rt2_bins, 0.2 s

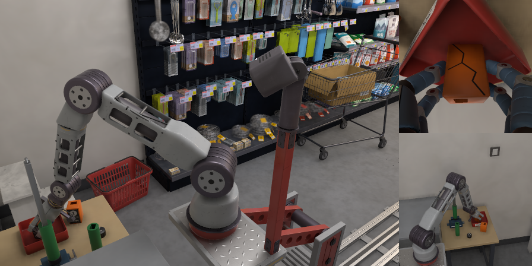R 742 -466 56, 40 -42 -82, 71 70 -1, 47, tips 19 -30 146, 18 32 146, -18 32 146, -18 -31 146. Camera 770 646 926, -50 -74 -46, -83 56 0

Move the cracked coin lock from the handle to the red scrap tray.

0 128 128 125 128 128 128 190 128 128 128 128 128 128 128 128 128 128 128 128
